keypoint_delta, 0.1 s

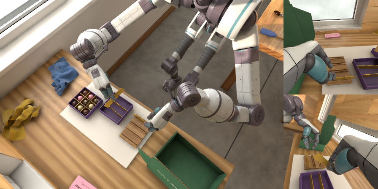R -141 868 438, 31 90 -30, 30 -39 -87, 0, tips 21 51 153, 24 68 155, 9 56 78. L 37 930 337, -43 87 22, 43 -1 90, 4, tips 21 -40 153, 24 -76 155, 9 -54 93. Base. Camera 1038, 0 89 46, 100 0 0

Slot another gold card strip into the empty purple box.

R528510505439510498448514501t502508498i502490496m500500500 L496516505512507493512507493t500501500i500500500m500500500 B500500500
